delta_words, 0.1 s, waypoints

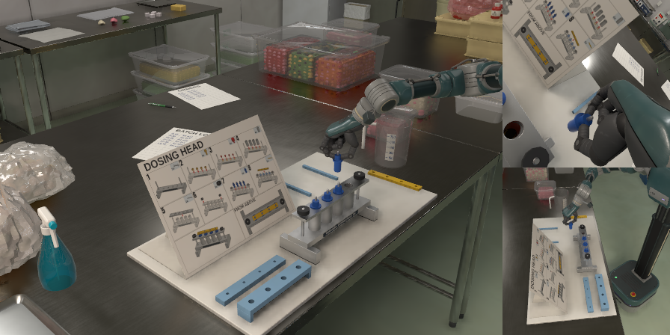R 237 699 1423, 0 100 0, -95 0 31, 5, tips 18 32 107, 18 59 109, 6 45 63, -10 43 56, -22 42 51. Base. Camera 861, -1 45 89, 100 1 0

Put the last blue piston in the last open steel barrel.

R right 15 up 15 near 70 tipnear 1 ccw 1 close 5t500505497i502491495m500500500r500500500l501499501 B500500500
